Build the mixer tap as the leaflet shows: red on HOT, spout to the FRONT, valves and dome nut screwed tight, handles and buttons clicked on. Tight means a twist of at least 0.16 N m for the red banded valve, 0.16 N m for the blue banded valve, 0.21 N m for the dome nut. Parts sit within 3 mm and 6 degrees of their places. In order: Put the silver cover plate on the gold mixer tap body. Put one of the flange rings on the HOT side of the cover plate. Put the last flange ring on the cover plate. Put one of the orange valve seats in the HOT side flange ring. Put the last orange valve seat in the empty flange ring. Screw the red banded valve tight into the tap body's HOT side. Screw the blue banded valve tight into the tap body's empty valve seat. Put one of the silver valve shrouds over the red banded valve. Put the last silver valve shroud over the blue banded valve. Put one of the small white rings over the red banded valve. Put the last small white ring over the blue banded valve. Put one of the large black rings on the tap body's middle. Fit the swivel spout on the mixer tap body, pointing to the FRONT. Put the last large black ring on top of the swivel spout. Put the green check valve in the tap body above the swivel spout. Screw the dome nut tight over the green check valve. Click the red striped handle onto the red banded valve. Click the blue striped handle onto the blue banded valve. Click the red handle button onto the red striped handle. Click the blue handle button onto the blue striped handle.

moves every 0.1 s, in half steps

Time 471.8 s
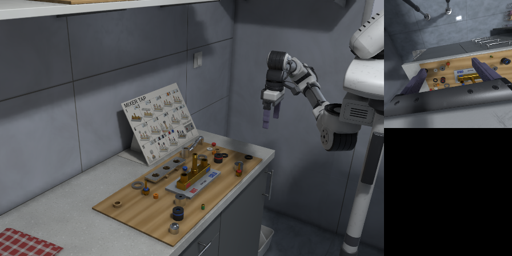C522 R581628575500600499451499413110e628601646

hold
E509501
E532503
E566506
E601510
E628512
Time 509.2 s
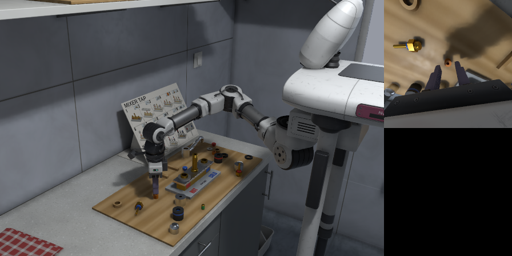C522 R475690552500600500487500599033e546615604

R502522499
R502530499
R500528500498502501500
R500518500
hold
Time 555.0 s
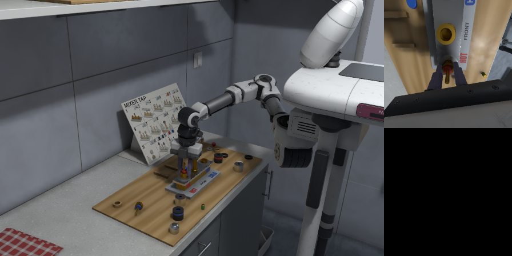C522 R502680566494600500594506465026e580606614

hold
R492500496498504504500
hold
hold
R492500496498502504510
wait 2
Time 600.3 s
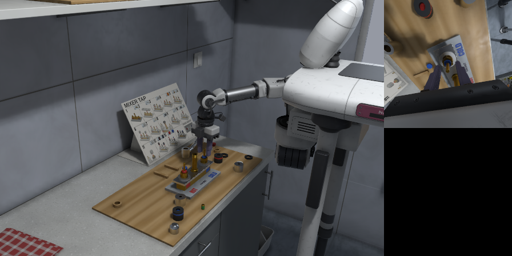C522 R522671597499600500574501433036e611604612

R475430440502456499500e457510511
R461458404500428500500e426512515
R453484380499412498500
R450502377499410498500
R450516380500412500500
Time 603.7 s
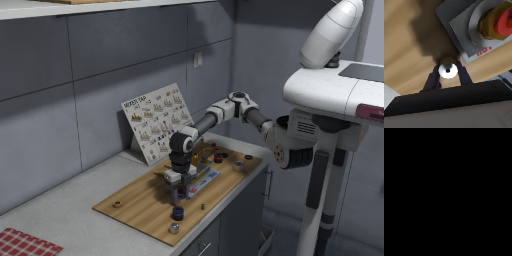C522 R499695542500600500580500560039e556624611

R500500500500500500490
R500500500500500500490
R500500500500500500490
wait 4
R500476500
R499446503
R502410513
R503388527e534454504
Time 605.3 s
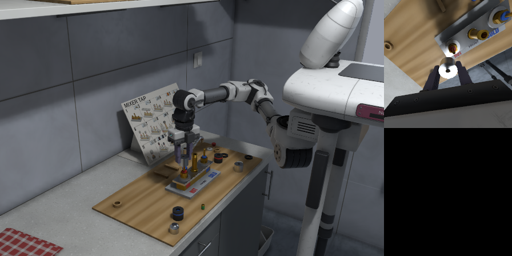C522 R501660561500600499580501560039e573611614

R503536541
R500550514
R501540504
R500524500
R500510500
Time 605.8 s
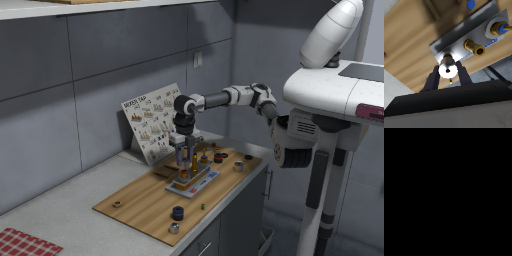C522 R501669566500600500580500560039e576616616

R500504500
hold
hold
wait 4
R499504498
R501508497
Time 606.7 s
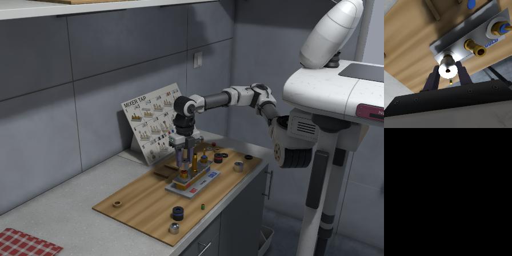C522 R501670566500600500580500560039e576616616

R501512497
R500512500501500502500
hold
hold
hold
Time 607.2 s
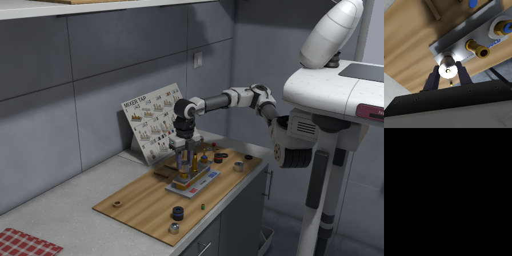C522 R501672566499600500580501560039e576617616

R500506500
R500512500
R500514500
R500512500
R500508500
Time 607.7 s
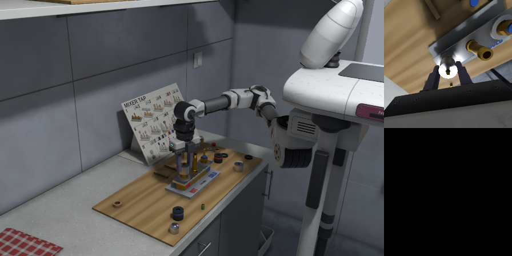C522 R501675566499600500580501560039e576618616

hold
hold
hold
R500508500
R500518500500500500511
R500520500
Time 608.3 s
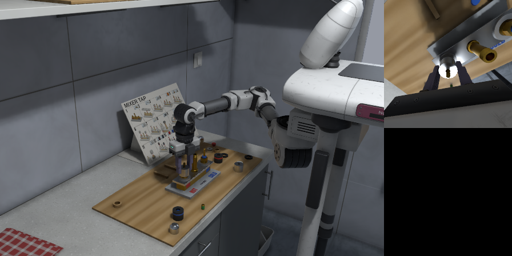C522 R501677566499600500580501560039e576619616

R500516500
R500508500
hold
hold
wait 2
R500478500
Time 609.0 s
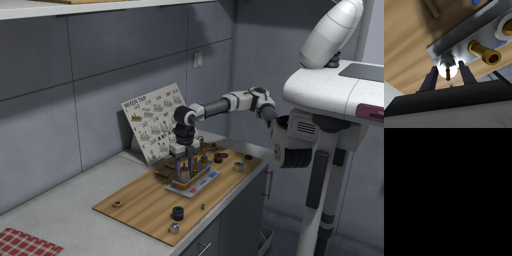C522 R502679566499600500580501560050e576620617

R500452500e501486497
R504426502
R513416508500500500504
R544430531
R577456555
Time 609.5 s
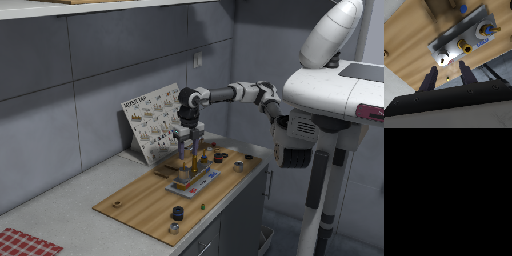C522 R507661570499600500580501560054e581613616

R597490571
R600514573
R599532571
R597538571e624552485
R596544569e631526469
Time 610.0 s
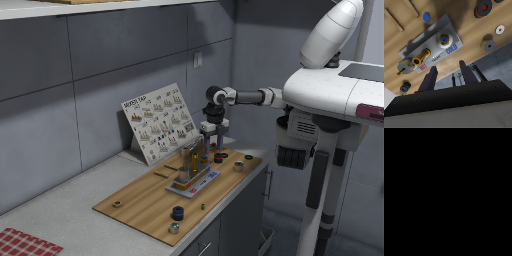C522 R532666588499600500580501560054e614621616

R594548567e625512456
R593552566
R589556563
R582558559
R570554552
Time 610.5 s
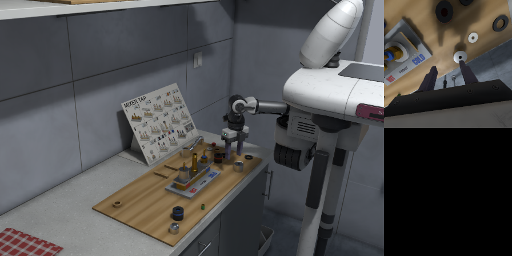C522 R553679602499600500580501560054e644630604

R547542536
R526530521
R511516510
R505508504
hold
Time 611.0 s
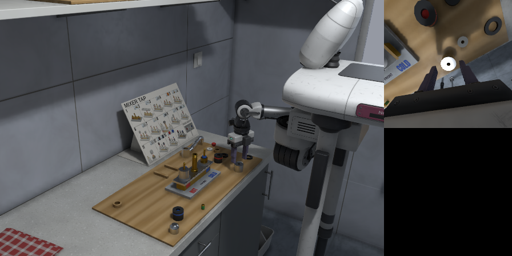C522 R561686608499600500580501560054e650634599

hold
R500500500
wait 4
R502508499
R502518499499500498500
R502526499
R500530500
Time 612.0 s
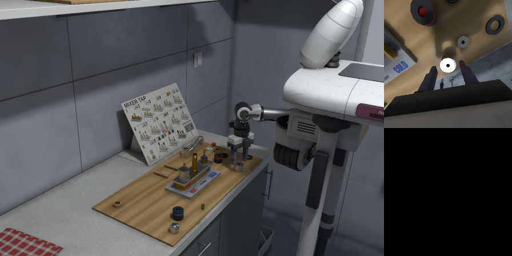C522 R561689608500600500580500560054e650635599

R500530500
R500526500
R500514500
hold
hold
R500500500500500500460
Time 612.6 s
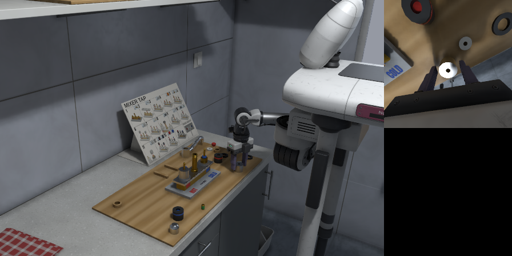C522 R561694608500600500580500560054e651637599

R500502500500500500460
R500502500500500500460
R500500500500500500460
R500500500500500500461
hold
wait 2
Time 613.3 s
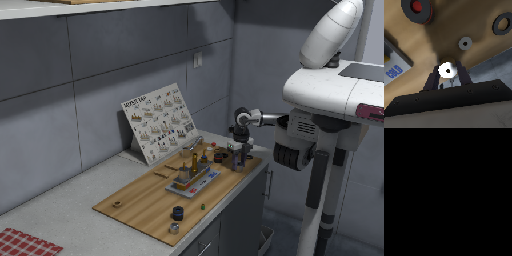C522 R561695608500600500580500560039e651638598

R497478499
R489456498
R465432490
R439420483
R421416478
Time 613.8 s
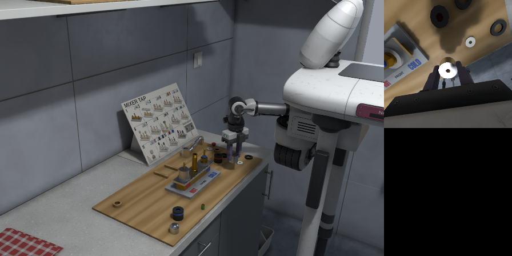C522 R552680605500600500580500560039e644631603

R414418475
R411422474e404456544
R407428475
R404442474
R409460474
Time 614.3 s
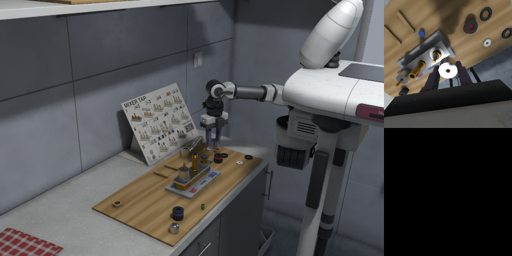C522 R531663600500600500580500560039e619618614

R437498481501500502500
R470532491
R492544498
R497534499
R500520500
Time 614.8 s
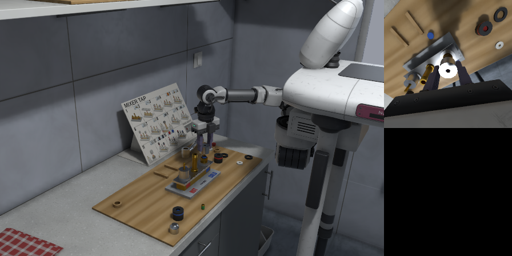C522 R522669597500600500580500560039e610619616

R501510502
hold
hold
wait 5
R499506498
R499510498
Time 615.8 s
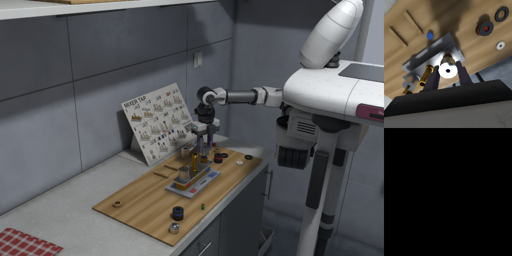C522 R522670597500600500580500560039e610619616

R499514498
R500512500
R500508500
R500504500
hold
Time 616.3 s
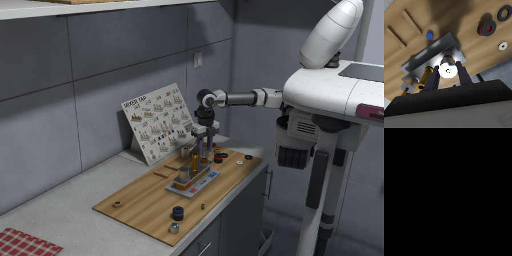C522 R522672597499600500580500560039e610620616

hold
hold
R500504500
R500510500
R500514500
R500512500
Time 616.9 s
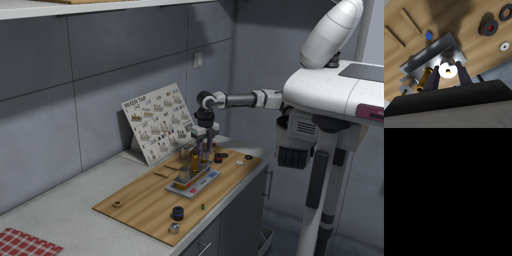C522 R522674597500600500580500560039e610621617

R500508500
hold
hold
hold
R500508500
R500518500498500501511
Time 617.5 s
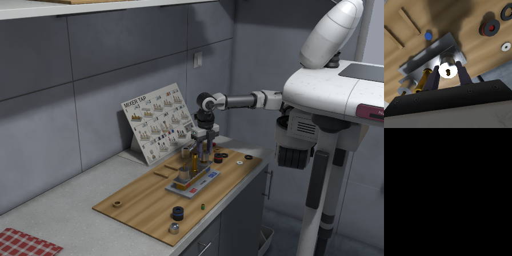C522 R522676597500600500580500560039e610622617

R500520500
R500516500
hold
hold
hold
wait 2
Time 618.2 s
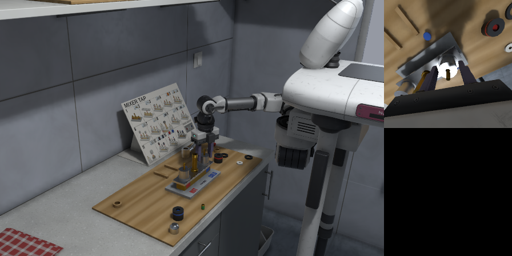C522 R522679597499600500580501560050e610624617

R500478500
R501454502
R503430512
R504428528500502500490
R510454566500506500500e516490495
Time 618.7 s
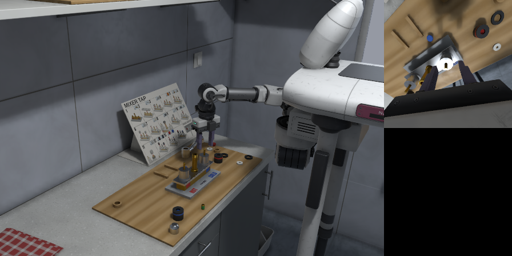C522 R523665601499600500580501560050e611618616

R514490601500508500500e522512497
R520520621500510500500
R520534621502510499500
R519542619502510499500
R518546618502510499500
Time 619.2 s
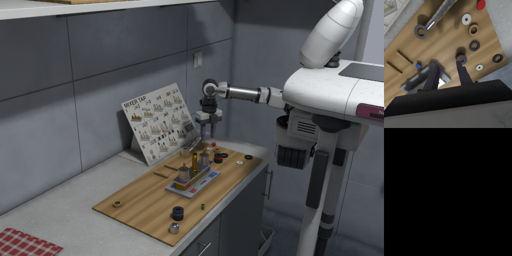C522 R528671631500600499585501553040e616623615

R516552616503510501500
R516558612503510501500
R514562598502508499500
R512564583500506500500
R507552555501504502500
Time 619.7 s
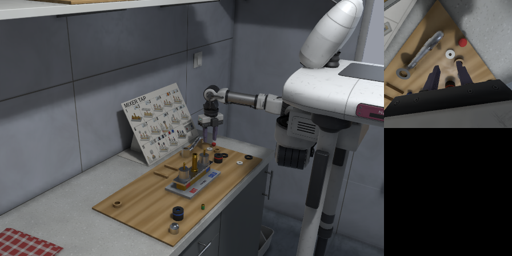C522 R532686656500600499589500546040e614630617

R503538529
R499522510
R499512503
hold
hold
hold
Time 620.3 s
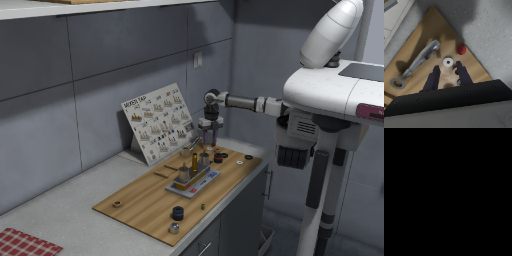C522 R533690658499600500589500546040e613633617

hold
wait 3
R500504500500488500500
R500506500500472500500
R500510500500460500500
R500512500502452499500
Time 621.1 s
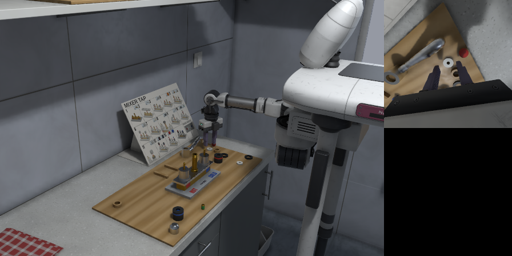C522 R533692658499600500578500563040e613633617

R500516500502450499500
R500520500500452500500
R501526502500466500500
R503530501500480500460
R500522500
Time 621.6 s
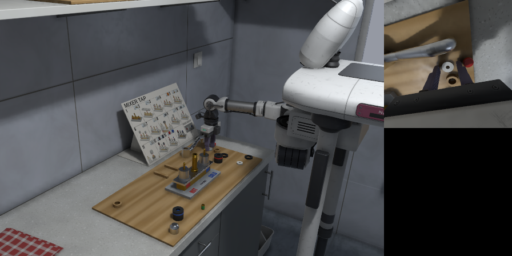C522 R533698658500600501555500584040e613636617

R500510500500498500500
hold
hold
hold
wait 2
R499478496e501496502
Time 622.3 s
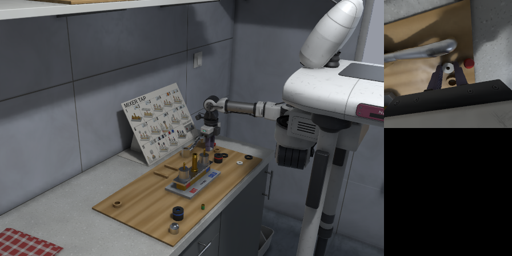C522 R533698658500600501555500584027e613636617

R496454486
R487432458501500502500
R477424429502500503500
R470428407503500505500
R468436397503500505500
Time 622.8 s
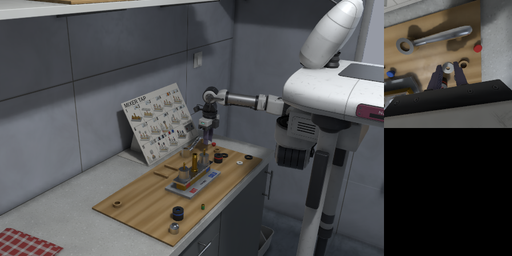C522 R528682645497600503555499584027e615629616

R466446390502500506500
R464450387503500508500
R463456385503500508500
R465458384504500507500e478480503
R465462384503500505500
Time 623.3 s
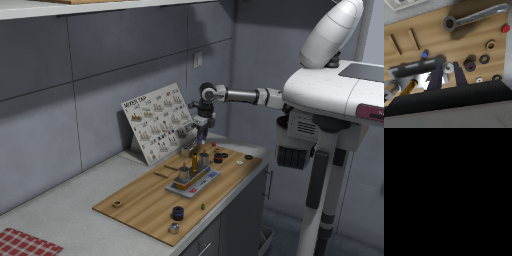C522 R519670617491599507555499584027e613622616

R462466384502498506500
R462468384503500508500
R463472381503500508500
R463478381504500507500
R461486382503500508500
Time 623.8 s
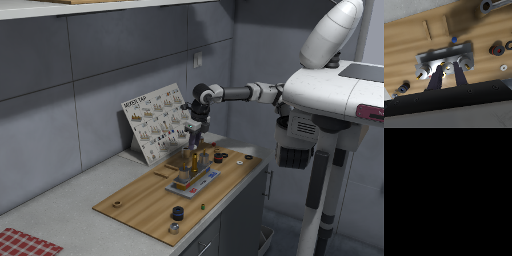C522 R509662587486598510554500584027e599614617

R464498390502500506500
R470508403502500506500
R479518435e445494496
R490522466e469508501
R495518489
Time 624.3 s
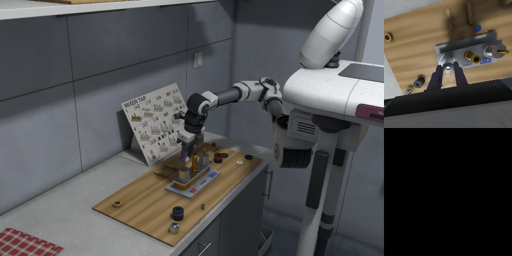C522 R502664566482598512555500584027e583610615

R498510497501498502500
hold
hold
R500500500
hold
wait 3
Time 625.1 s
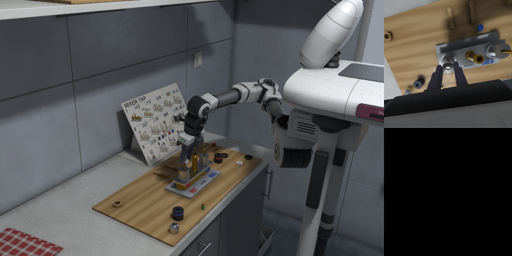C522 R502666566481597512554500584027e583611615

R500504500499500498500
R499508498
R497510499
R497508502
R497504502
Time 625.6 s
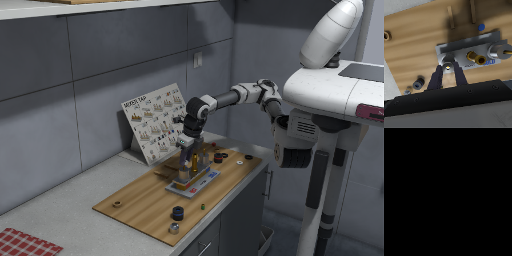C522 R502667566482598511554500584027e582611616

R497504502
R497504502498500497500
R498504501493500490500
R500506500485500477500
R502506499481500467500
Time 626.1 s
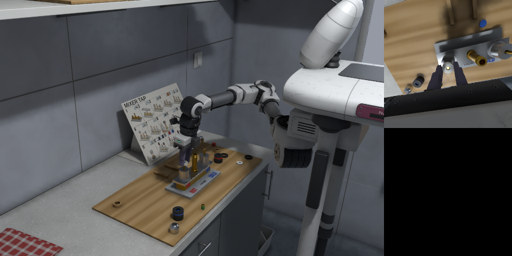C522 R501669566493600504554501584027e580613616

R502502499486500476500
hold
hold
R500500500500500500500
hold
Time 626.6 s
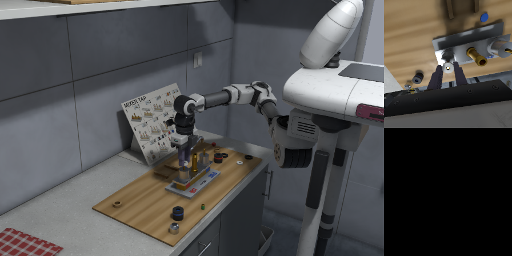C522 R501669566500600500554500584027e576613615

hold
R500514500
R500526500500500500511
R500530500
R500522500
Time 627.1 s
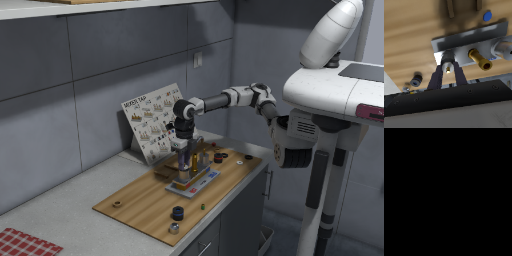C522 R501673566500600500554500584027e576615616

R500512500
hold
hold
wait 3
R500476500
R505450504500500500503
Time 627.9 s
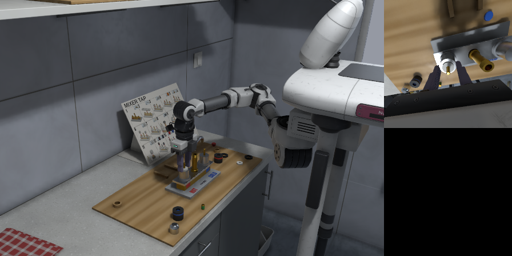C522 R501673566500600500554500584038e576615616

R524432522
R549434545
R574460569e602506510
R588494583
R594522589
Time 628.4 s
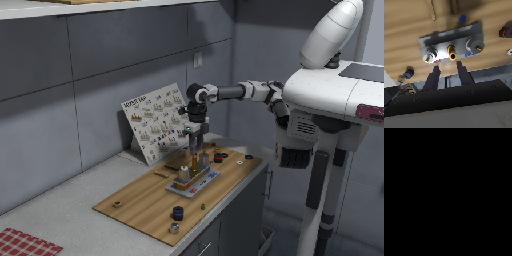C522 R515661578500600500554500584041e596614617

R596532588
R594538584
R592544585
R589548585
R590550582
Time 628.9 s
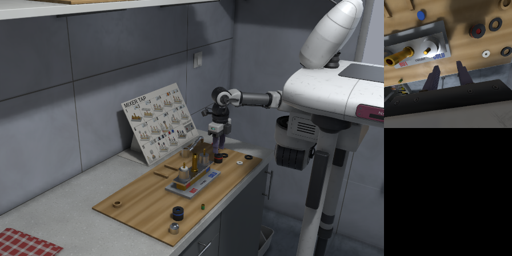C522 R539671600500600500554500584041e628625612

R590554582
R587556582
R578558575
R569554565
R549544545
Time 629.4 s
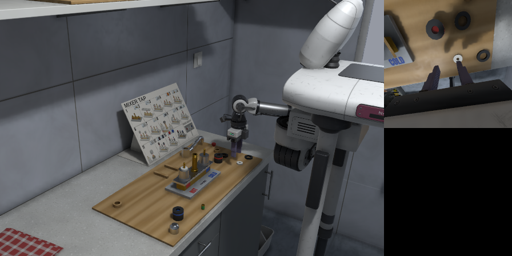C522 R561685620500600500554500584041e648635601

R528532527e521522484
R512518514e512518492
R506508506
hold
R500500500
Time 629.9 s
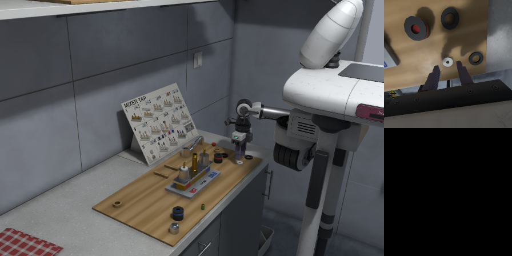C522 R565690623500600500554500584041e651639598

R500500500501500502500
hold
hold
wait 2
R500510500
R500520500499500498500
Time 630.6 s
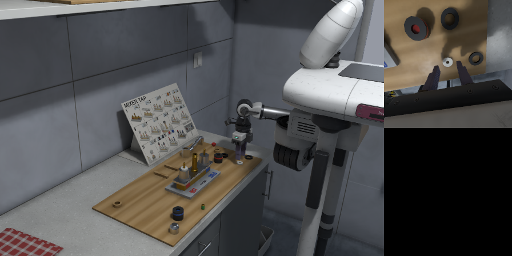C522 R565691623500600501554500584041e651639598

R499526498497500499500
R497526499
R500524500
R500522500
R500514500
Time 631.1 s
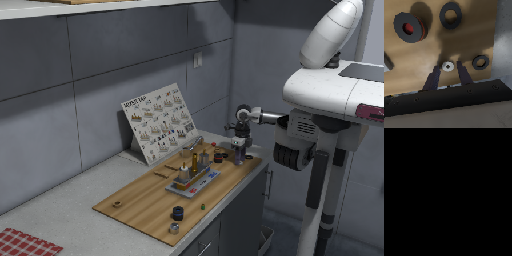C522 R565697623500600499554501584041e651642598

R500506500
hold
R500500500500500500460
hold
hold
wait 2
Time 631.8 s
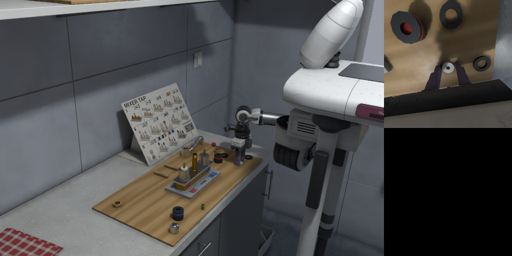C522 R565698623500600499554501584028e651643598

hold
hold
hold
R495478496501500502500
R483452489
R458428473503500505500
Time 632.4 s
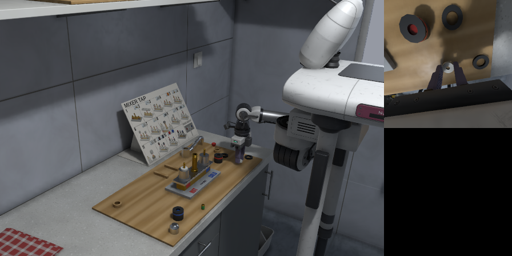C522 R563693623499600500554500584027e650641599

R431418457505500508500
R414416446508500512500
R408420441508500512500
R406426437508500512500
R403432437508500512500e420466543
